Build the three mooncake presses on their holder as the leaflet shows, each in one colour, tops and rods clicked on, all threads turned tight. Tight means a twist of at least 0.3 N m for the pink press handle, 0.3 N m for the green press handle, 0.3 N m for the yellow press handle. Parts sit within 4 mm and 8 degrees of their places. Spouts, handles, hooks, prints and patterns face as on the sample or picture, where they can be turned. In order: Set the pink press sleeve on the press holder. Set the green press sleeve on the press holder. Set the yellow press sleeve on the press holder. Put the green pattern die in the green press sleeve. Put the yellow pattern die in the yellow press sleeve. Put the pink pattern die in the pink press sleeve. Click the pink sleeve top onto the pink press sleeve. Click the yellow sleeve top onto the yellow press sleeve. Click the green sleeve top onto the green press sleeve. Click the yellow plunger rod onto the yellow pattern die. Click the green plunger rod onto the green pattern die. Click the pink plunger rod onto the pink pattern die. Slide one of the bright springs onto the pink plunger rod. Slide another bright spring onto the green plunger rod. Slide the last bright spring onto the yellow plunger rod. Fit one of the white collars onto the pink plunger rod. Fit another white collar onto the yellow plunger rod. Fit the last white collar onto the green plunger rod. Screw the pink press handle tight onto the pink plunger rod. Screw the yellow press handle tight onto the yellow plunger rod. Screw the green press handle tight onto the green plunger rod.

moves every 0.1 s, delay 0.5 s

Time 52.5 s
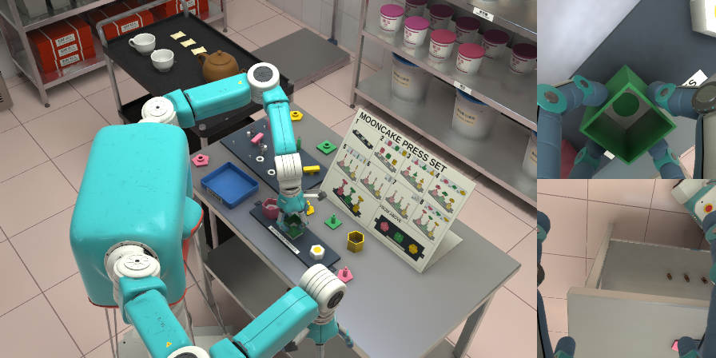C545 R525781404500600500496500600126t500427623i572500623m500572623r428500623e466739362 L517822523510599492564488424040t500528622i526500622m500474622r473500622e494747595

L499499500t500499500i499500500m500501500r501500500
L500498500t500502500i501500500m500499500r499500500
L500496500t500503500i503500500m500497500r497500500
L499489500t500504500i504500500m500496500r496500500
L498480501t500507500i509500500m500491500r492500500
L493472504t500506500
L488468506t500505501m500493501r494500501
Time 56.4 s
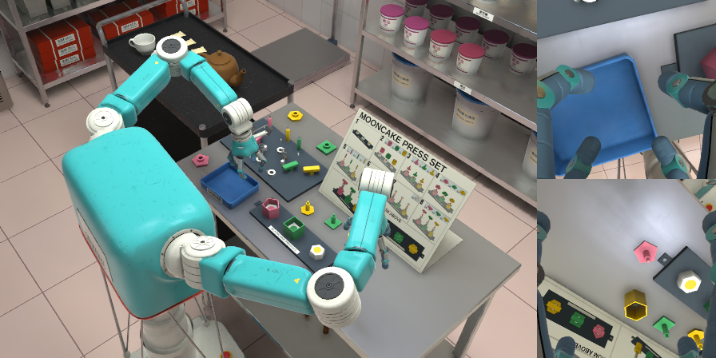C545 R558781472500600500443500582126t500427623i572500623m500572623r428500623e531739406 L483808569512599499594488469063t500538623i539500624m500462623r462500623e426740619

R500506508500496500500t500509500i491500500m500491500r509500500 L490502507500500501500t500490500i490500500m500509500r509500500
R501515518500492500500t500512500i488500500m500488500r512500500 L482506516t500488500i487500500m500512500r512500500
R500522528500488500500t500511500i489500500m500489500r511500500 L470508524500500502500t500487500i487500500m500512500r512500500
R501527535500486500500t500508499i490500499m500490499r510500499 L462509531501500503500t500496499i494500498m500506499r506500499
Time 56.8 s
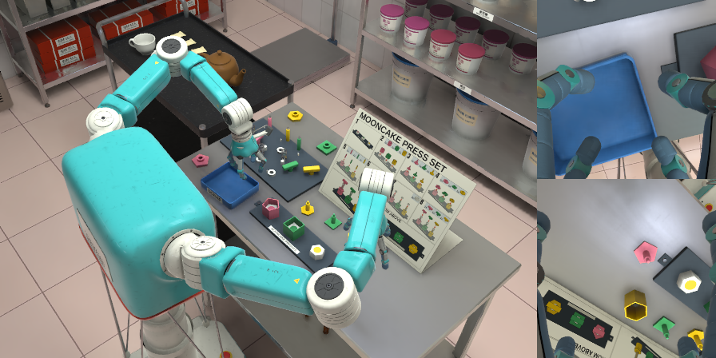C545 R558781472500600500443500582126t500427623i572500623m500572623r428500623e531739405 L482808568512599499594488469063t500538623i539500624m500462623r462500623e425740619

R503531538500484500500t500506500i489500500m500490500r510500500 L461511534501500503500t500485494i479500491m500521492r521500492
R503533539500483500500t500505500i489500500m500489500r511500500 L461513534500500504500t500497499i496500499m500503499r504500499
R502532538500484500500t500506500i488500500m500488500r512500500 L460512533500500504500t500488496i484500494m500516494r516500494e455500511
R501531537501484499500t500507500i489500500m500489500r511500500 L460511533501500503500t500505502i507500503m500494503r494500503
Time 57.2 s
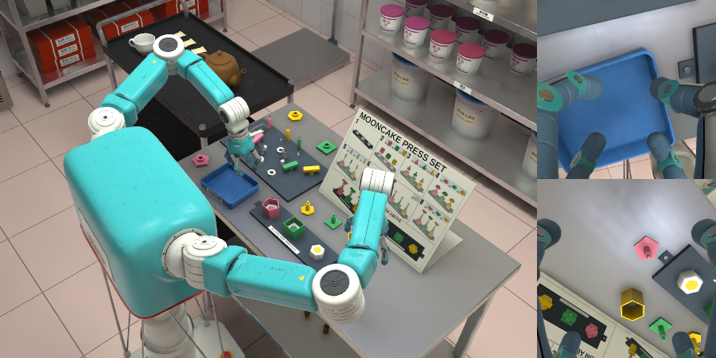C545 R559786477500600500437500578112t500437624i563500624m500563624r437500624e533741408 L477810573511599498594489469046t500529623i530500624m500469623r470500623e422741622

R502531536501485499500t500508500i496500500m500496500r504500500 L462511532501500503500t500504502i507500503m500495503r494500503
R503530534500486500500t500508500i495500500m500495500r505500500 L463511530500500503500
R502523528500488500500t500508500 L471508525500500503500i505500502
R500515519500491499500t500499500i493500499m500493499r507500499 L479505517t500501501
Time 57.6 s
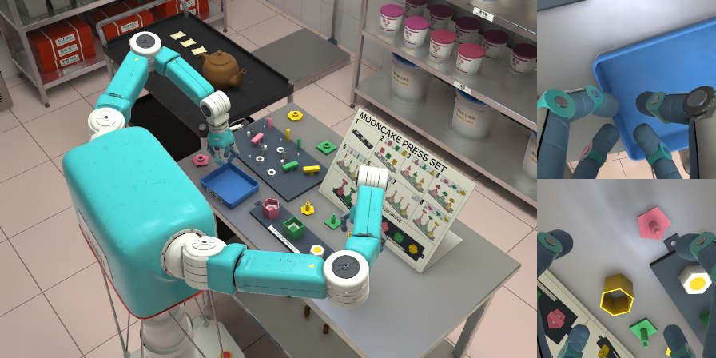C545 R560800495499600499420500560093t500445623i551500623m500551623r449500623e539748423 L459816588506600499595494469024t500519621i517500620m500482620r483500620e403742629

R500506508t500513498i476500494m500476494r524500494 L489502508
R500501502501499500500t500504499i495500499m500495499r505500499 Lm500499500
Rt500516497i485500496m500485496r515500496
Rt500497501i512500503m500512503r488500503
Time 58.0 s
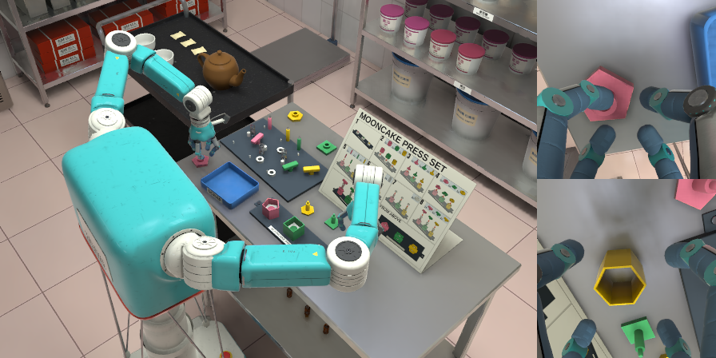C545 R561814510499600500408500540076t500454623i543500623m500544623r456500623e542757439 L443821602501600500595498469031t500522623i522500623m500478623r478500623e382742631

Ri511500502m500511502r489500502
hold
R499497499
R499496499
